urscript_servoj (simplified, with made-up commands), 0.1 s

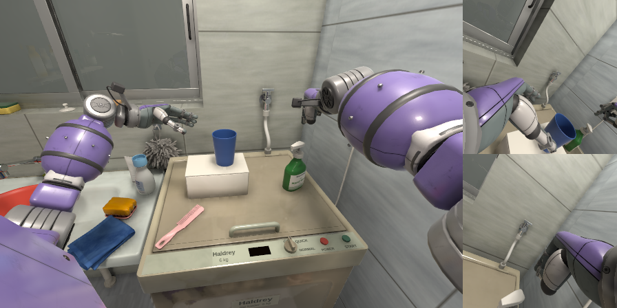R joints 122 -20 -81 22 -113 34 -158, 725 223 1144, 40 26 -88, 76 44 47, 0, tips 21 45 81, 17 47 124, 6 44 74, -10 40 66. L joints 42 57 32 80 92 -71 32, 523 502 1131, 47 -79 -38, -86 -51 -1, 92, tips 15 7 124, 21 -101 126, 4 -100 125, -12 -101 121. Torso joints 431. Camera 158 56 1339, 69 54 -49, 61 -79 0
right: servoj([2.1318, -0.3523, -1.4205, 0.3905, -1.9676, 0.6010, -2.7562])
right: rq_move(255)
right: set_thumb([0.021, 0.045, 0.081])
right: set_index([0.017, 0.047, 0.124])
right: set_middle([0.006, 0.044, 0.074])
right: set_ring([-0.010, 0.040, 0.066])
left: servoj([0.7361, 0.9947, 0.5510, 1.3928, 1.6138, -1.2372, 0.5618])
left: rq_move(10)
left: set_thumb([0.015, 0.007, 0.124])
left: set_index([0.021, -0.101, 0.126])
left: set_middle([0.004, -0.100, 0.125])
left: set_ring([-0.012, -0.101, 0.121])
set_torso([0.431])

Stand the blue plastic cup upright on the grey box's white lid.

right: servoj([2.1320, -0.3529, -1.4203, 0.3896, -1.9672, 0.6012, -2.7569])
right: set_thumb([0.022, 0.045, 0.081])
right: set_index([0.016, 0.048, 0.125])
right: set_middle([0.006, 0.043, 0.075])
left: servoj([0.7393, 0.9982, 0.5498, 1.3881, 1.6155, -1.2395, 0.5602])
